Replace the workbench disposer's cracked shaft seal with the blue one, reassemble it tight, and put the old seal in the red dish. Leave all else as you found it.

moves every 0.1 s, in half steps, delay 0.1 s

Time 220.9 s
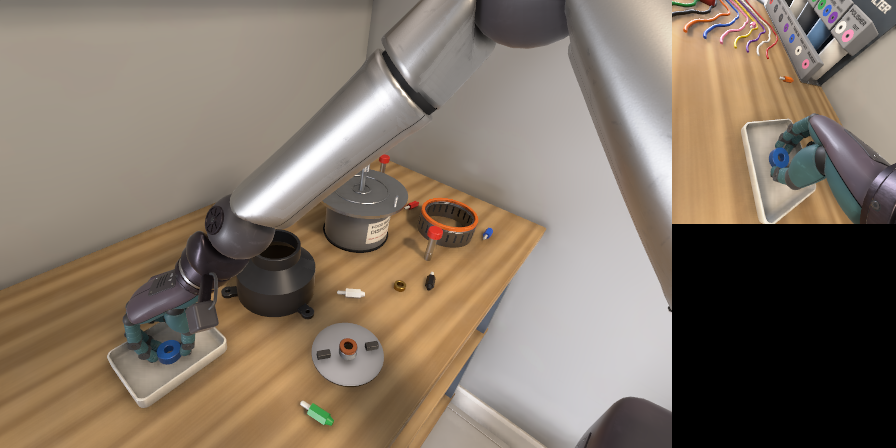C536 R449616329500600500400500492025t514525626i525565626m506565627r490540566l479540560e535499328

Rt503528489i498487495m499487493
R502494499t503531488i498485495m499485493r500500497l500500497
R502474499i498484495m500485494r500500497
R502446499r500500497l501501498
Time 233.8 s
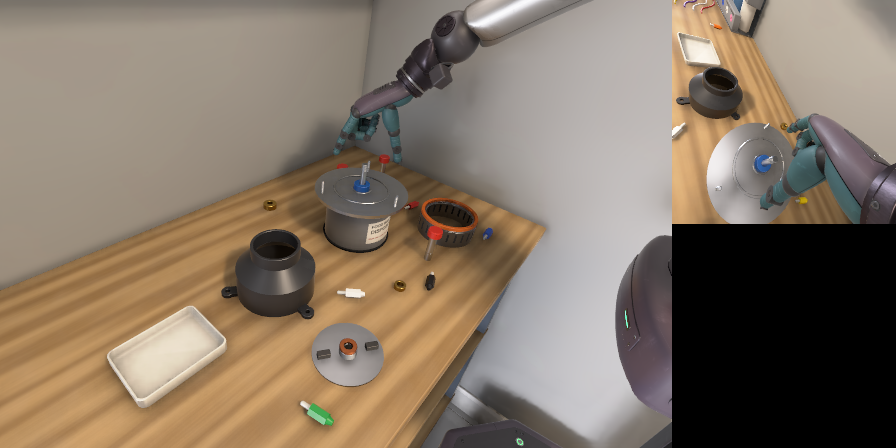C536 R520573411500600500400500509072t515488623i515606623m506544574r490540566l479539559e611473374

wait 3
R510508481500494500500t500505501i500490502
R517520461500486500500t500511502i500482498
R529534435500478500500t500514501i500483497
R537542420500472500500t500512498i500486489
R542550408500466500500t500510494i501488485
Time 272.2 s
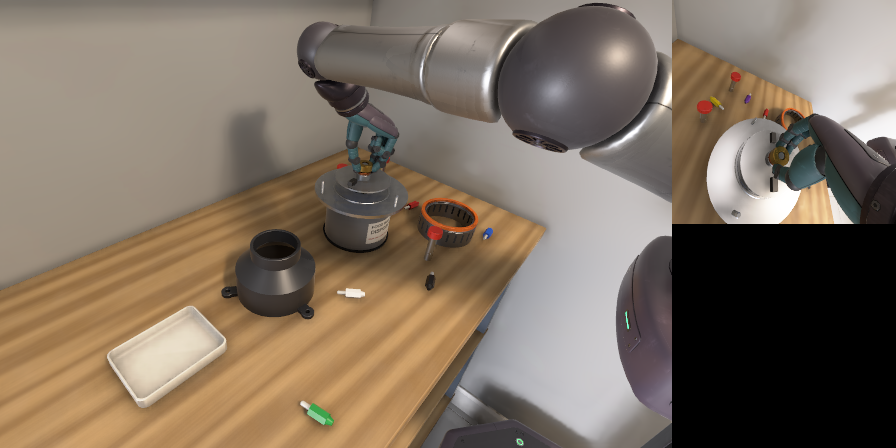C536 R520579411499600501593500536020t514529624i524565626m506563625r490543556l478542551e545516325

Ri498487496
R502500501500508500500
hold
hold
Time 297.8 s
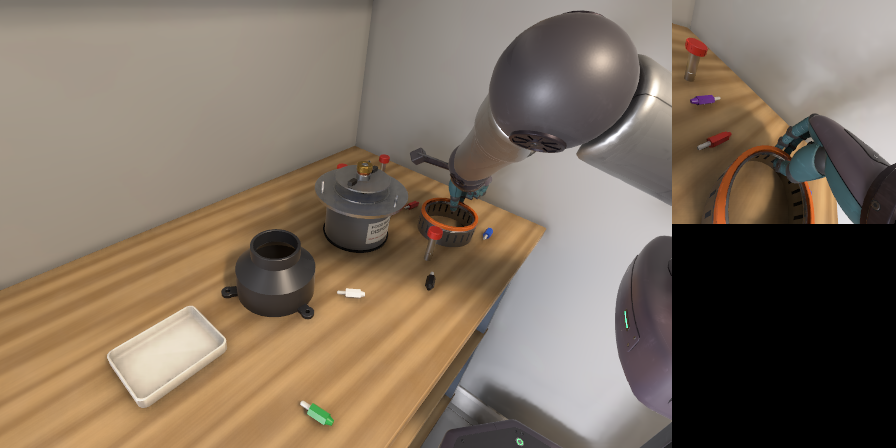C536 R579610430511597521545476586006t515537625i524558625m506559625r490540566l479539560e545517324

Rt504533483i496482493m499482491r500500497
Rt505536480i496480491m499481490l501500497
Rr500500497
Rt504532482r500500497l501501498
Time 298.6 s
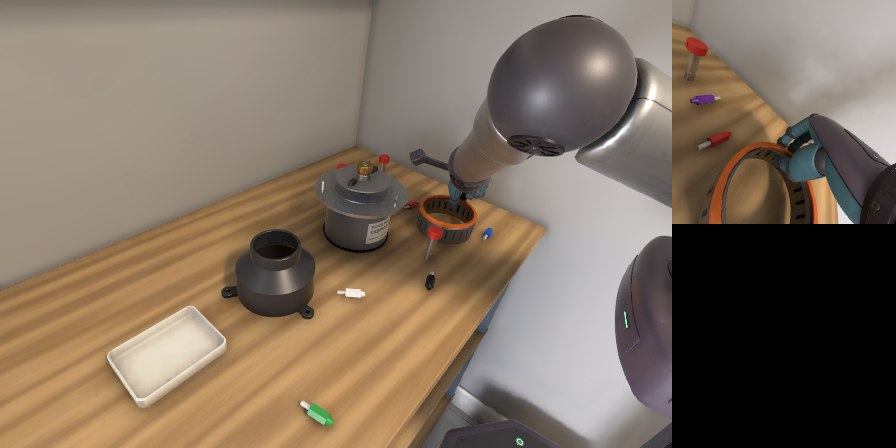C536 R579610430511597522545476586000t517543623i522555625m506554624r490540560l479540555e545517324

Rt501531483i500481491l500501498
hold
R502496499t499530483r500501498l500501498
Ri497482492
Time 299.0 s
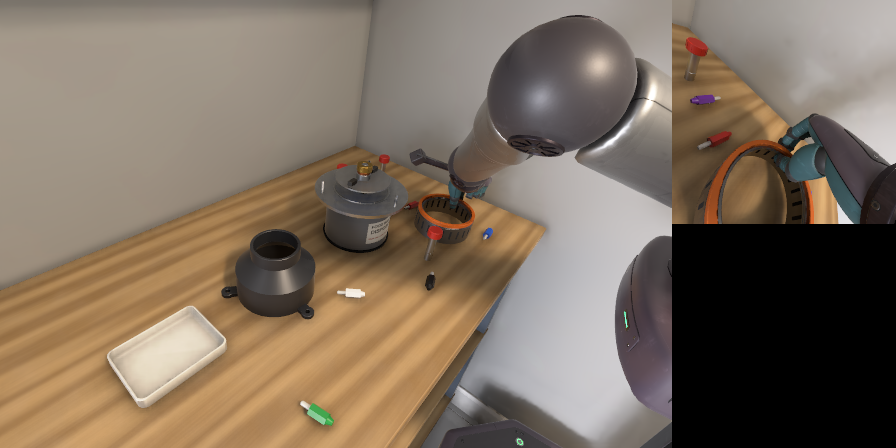C536 R579610431511597522545476586000t518543623i523555625m509553624r490541558l479540553e544517324

hold
Ri495483492m496485491r499501499l500501499
Ri493485493
hold
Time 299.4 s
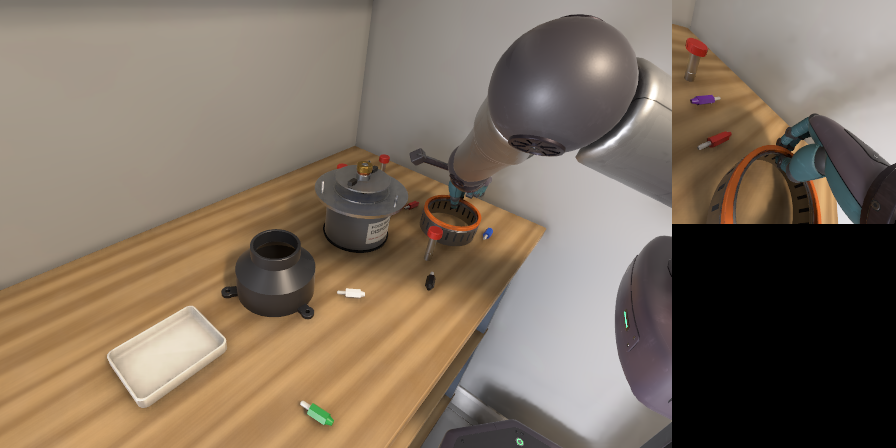C536 R579610430511597522545476586000t514543622i522554625m507555625r490542556l478541551e545517324

Rt505530484i500482491r500501500
Ri498481490l502498504
hold
hold
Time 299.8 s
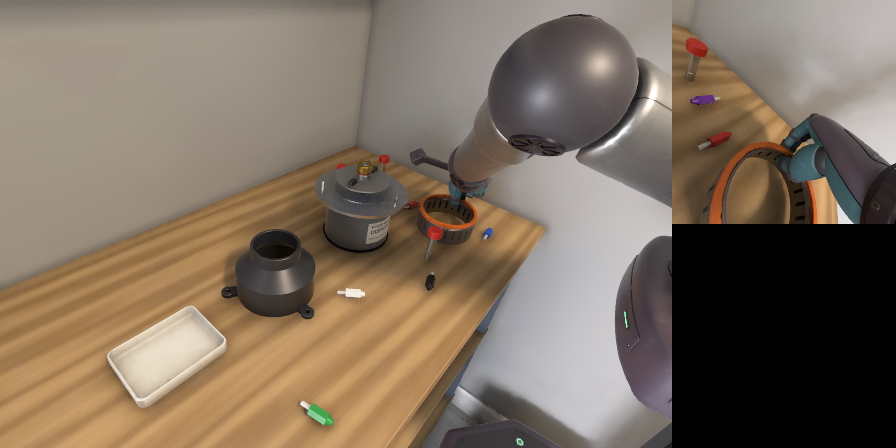C536 R579610430511597522545476586000t514543623i519555625m505554624r490543556l479541552e545517324

Rm500486492l501498503
Rt504530483l502498503
Rl502498503
hold
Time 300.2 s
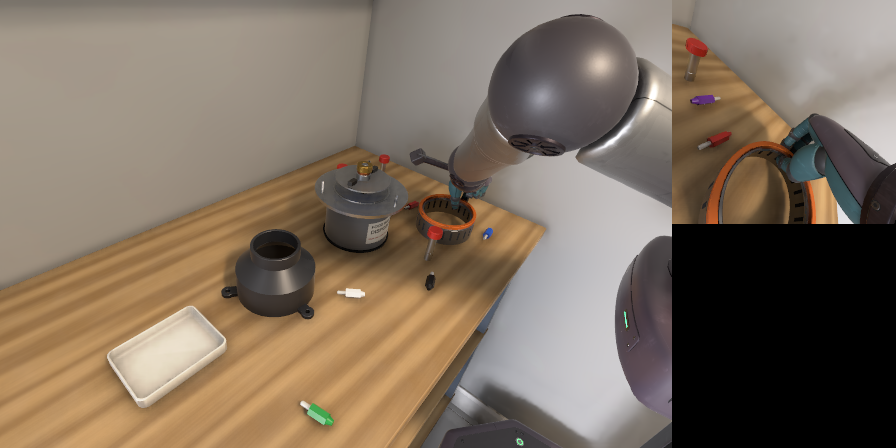C536 R579610430511597522545476586000t513543622i519555625m501553624r490543556l480538556e545517324

hold
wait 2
R502474499
R502450499
R496424499498498501500
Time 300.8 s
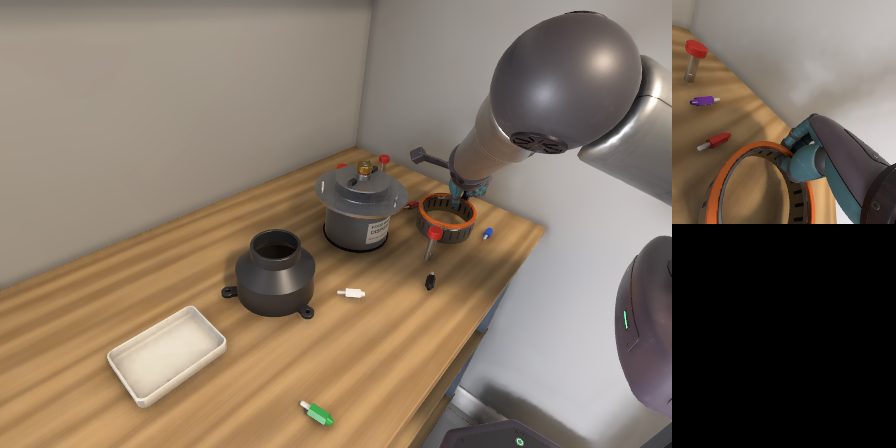C536 R579608431511597522545475586000t514543622i519556625m501553624r490543556l481537557e545517323

R487408497498494501500
R477398498498490501500
R466392496499484502500
R453396496499480502500
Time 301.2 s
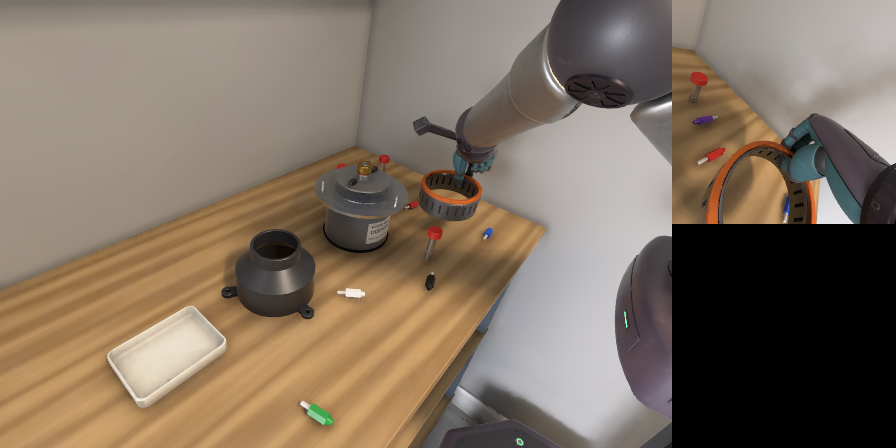C536 R575592430510597522541476588000t514543622i519556625m501553624r490543556l481537557e550505319

R441402495497474503500
R426414494497470503500
R416424493497464503500
R409436493497460503500
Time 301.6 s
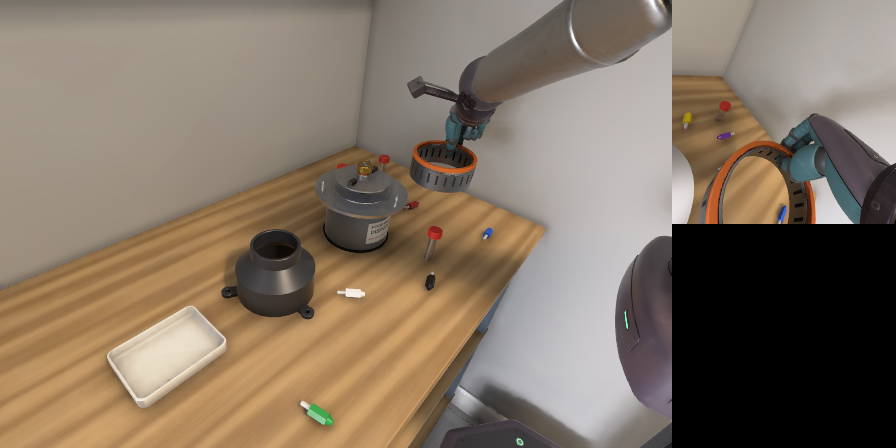C536 R564575429505597522527478594000t514543622i519556625m501553624r490543556l481537557e560492313

R403444492494458502500
R399452493494458502500
R395458492494456502500
R393468493495454503500
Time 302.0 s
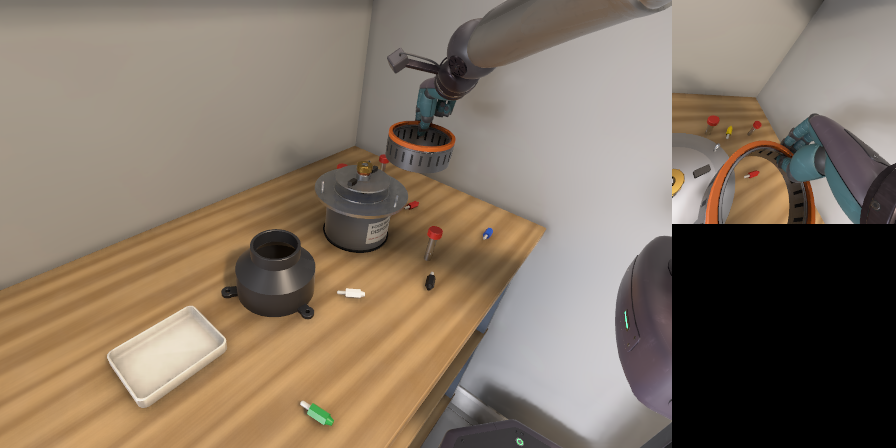C536 R545566427500598520502480598000t514543622i519556625m501553624r490543556l481537557e569482313

R392476491495454503500
R393484493494454502500
R397492492496456501500
R422510495496466501500
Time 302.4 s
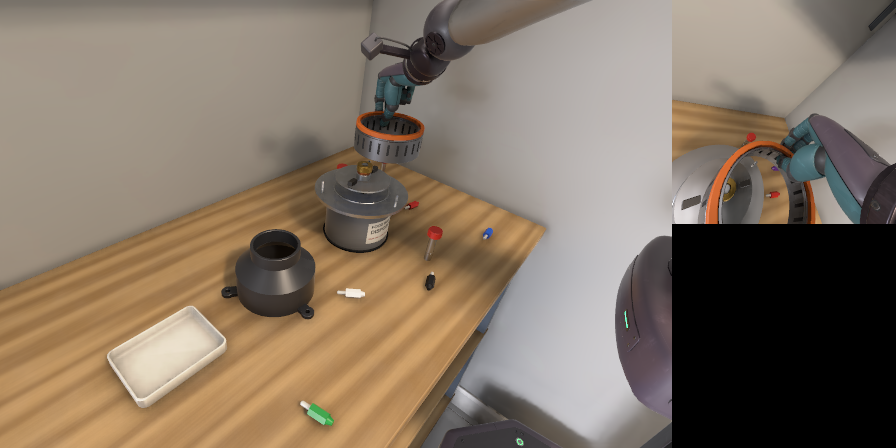C536 R525562425494598516474483595000t514543622i519556625m501553624r490543556l481537557e575475321

R453528496497480503500
R483528498
R498516499498496501500
hold
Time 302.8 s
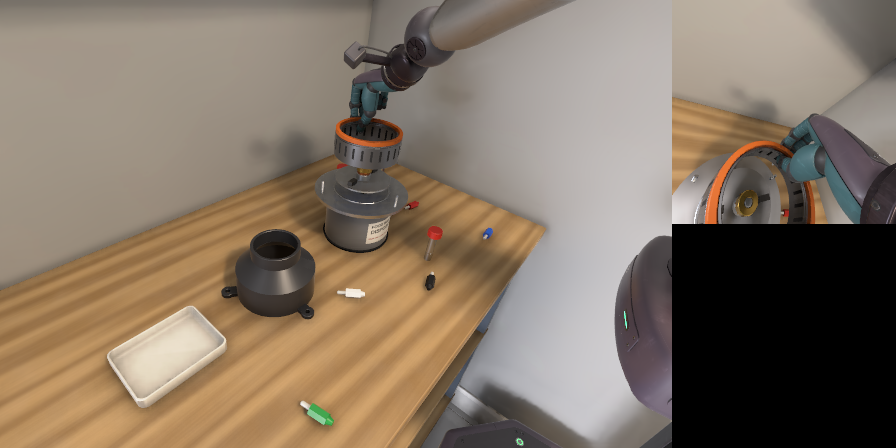C536 R516566425491599514463483591000t514543622i519556625m501553624r490543556l481537557e575475328

R504498499498500501500
hold
hold
R504520501499500502500
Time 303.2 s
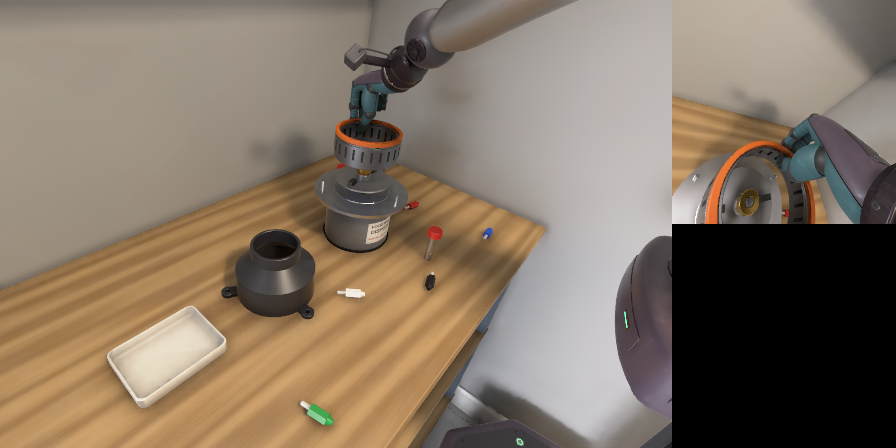C536 R516566425491599514462484591000t514543622i519556625m501553624r490543556l481537557e575475329

R505540503
R505554503499500502500
R504550501
R504548499
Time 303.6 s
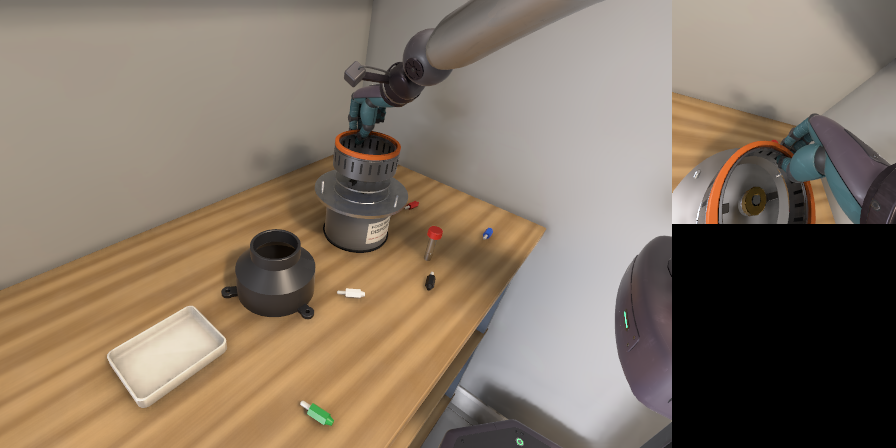C536 R516574425490599514463483591000t514543622i519556625m501553624r490543556l481537557e573477331

R504544499
R502540499
R502534499
R504522501
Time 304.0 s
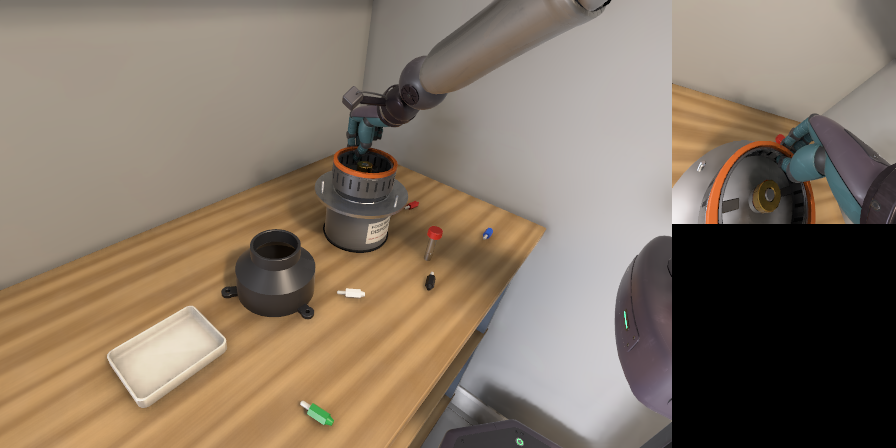C536 R516582425490598514463483591000t514543622i519556625m501553624r490543556l481537557e569481333

hold
hold
hold
hold
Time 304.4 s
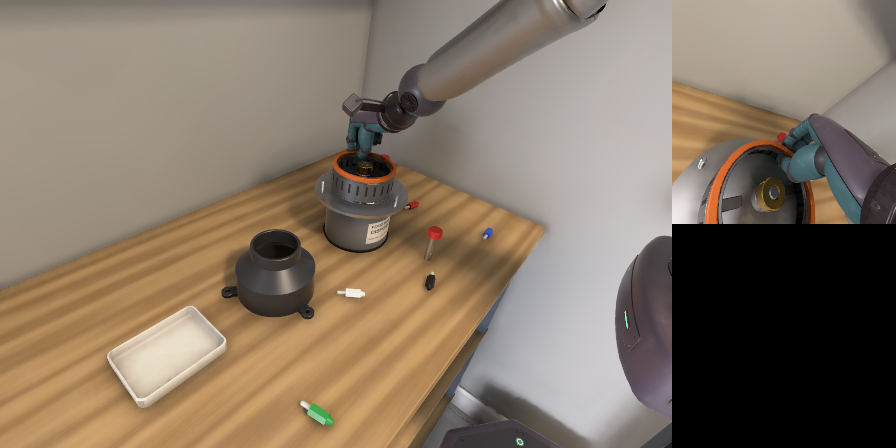C536 R517584425490598514463483591000t514544622i519556625m501553624r490543556l481537557e567482333

R502502499500500500500t503523488i501485493m503490494l500499501
Rt501508497i500495498m501496498
Rt500499500i500501500m500501500l500501500
Rt500497500i499503500m499503500l500501499
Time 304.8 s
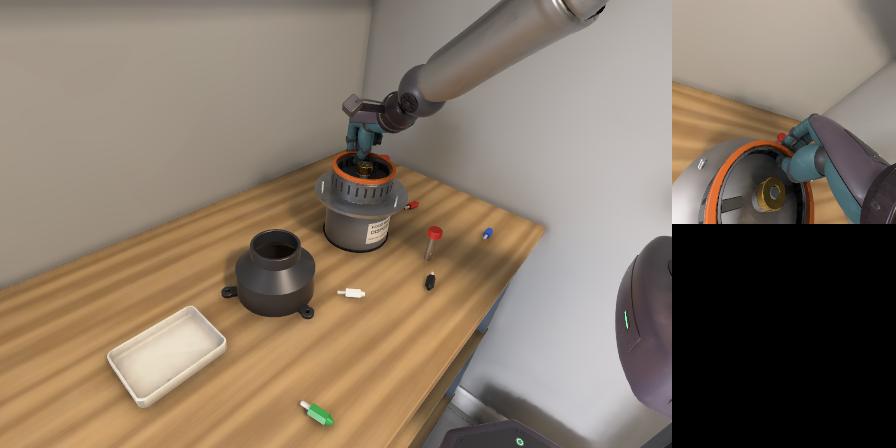C536 R517584425490598515463482591000t514543622i519557625m501554624r490543556l480536558e567482333

Rt500495500i499504500m499504500
Rt500483502i501512500m500513501r500498503l500501501
Rt501479502i503512500m502513501r500499503
Rt501476503i503506500m504509501r500498507l500501502
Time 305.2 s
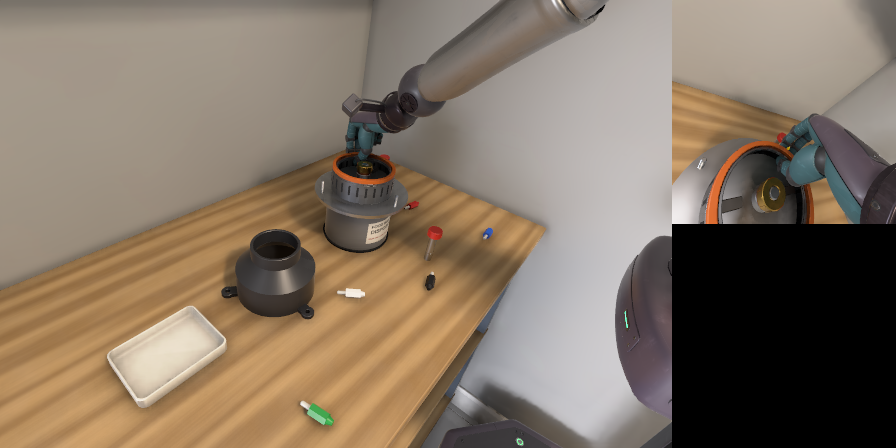C536 R516584425489598514463483591010t514539622i519565625m500562625r490542557l479538558e567482333

Rt501478502i503500500r500499504
Rt501480502i503498500m503500500l500501501
Rt500482502m503500500r500500502
R503506497
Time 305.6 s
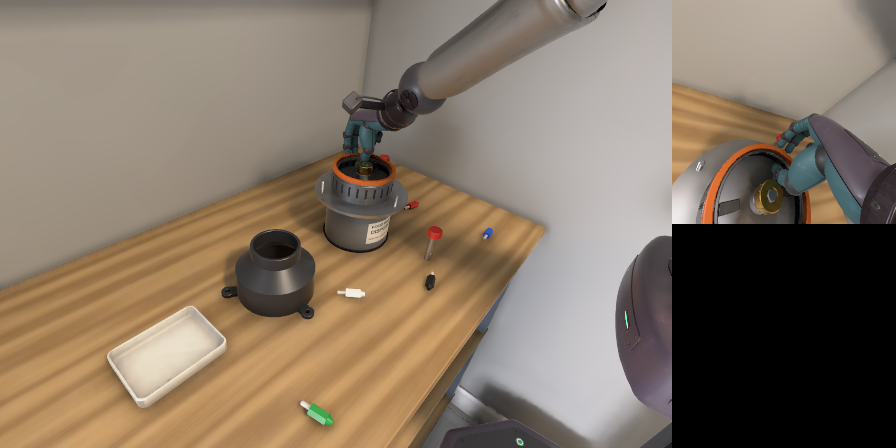C536 R516583425489598514463483591027t516526622i523568625m504568625r490541562l479539559e567482333

R503504495t500485503r500500502
R503502495t499486503r500500502
R503498495
R503484495t499489502
